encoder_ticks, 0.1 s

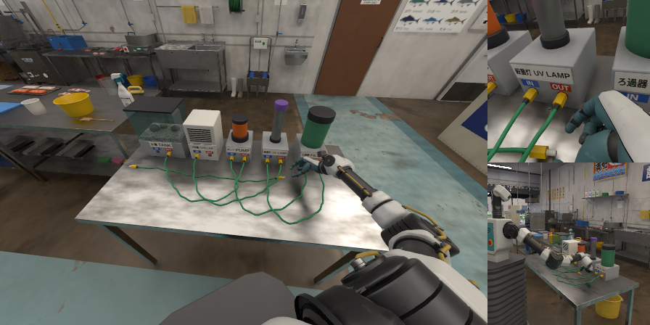R joints 3 59 80 92 -41 18, 488 -501 64, 28 65 -71, 90 -44 -5, 22, tips 15 21 124, 15 73 125, 6 44 74, -10 40 66, -22 39 60. Torso joints 354. Base. Head -24 42. Camera 81 -44 659, 66 -30 -69, -41 -91 1
2081,2715,2961,3096,1585,2249,22,15,21,124,15,73,125,6,44,74,-10,40,66,-22,39,60,354,0,0,2048,1774,2526

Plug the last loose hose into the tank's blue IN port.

2078,2716,2966,3092,1587,2255,22,15,21,124,15,72,125,6,44,74,-10,40,66,-21,39,60,354,8,14,2048,1776,2526
